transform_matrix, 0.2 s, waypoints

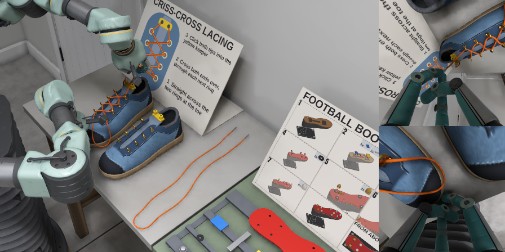R 416 -50 22, 18 19 -97, -65 -71 -26, 11, tips 0 24 113, 7 4 146, -7 4 147. L 607 30 195, 25 43 -87, -81 -40 -43, 10, tips 0 -29 102, 5 -2 144, -5 -2 145. Base. Camera 423 -1027 1000, 22 68 -70, 95 -31 0
right matrix: 0.736 -0.653 0.180 0.416 -0.677 -0.711 0.189 -0.050 0.004 -0.261 -0.965 0.022; gripper: 0.011; thumb: 0.000 0.024 0.113; index: 0.007 0.004 0.146; middle: -0.007 0.004 0.147
left matrix: 0.530 -0.810 0.253 0.607 -0.811 -0.396 0.430 0.030 -0.248 -0.433 -0.867 0.195; gripper: 0.010; thumb: 0.000 -0.029 0.102; index: 0.005 -0.002 0.144; middle: -0.005 -0.002 0.145
base: 0.000 0.000 0.000

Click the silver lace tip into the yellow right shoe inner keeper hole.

right matrix: 0.742 -0.646 0.180 0.414 -0.671 -0.714 0.200 -0.054 -0.001 -0.269 -0.963 0.031; gripper: 0.010; thumb: 0.000 0.024 0.111; index: 0.006 0.005 0.145; middle: -0.007 0.003 0.146
left matrix: 0.514 -0.809 0.284 0.612 -0.832 -0.390 0.393 0.033 -0.207 -0.439 -0.874 0.207; gripper: 0.018; index: -0.009 0.002 0.136; middle: 0.013 -0.002 0.135
